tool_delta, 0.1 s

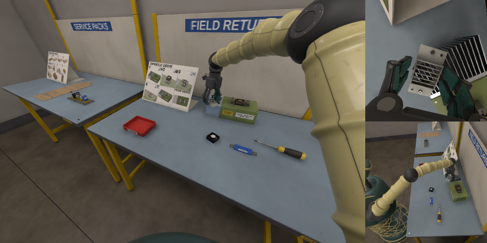R 181 370 738, 0 100 0, 92 0 40, 70. Base. Camera 476, 0 59 81, 100 0 0

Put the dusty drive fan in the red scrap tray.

R499502478500500500495 B500500500
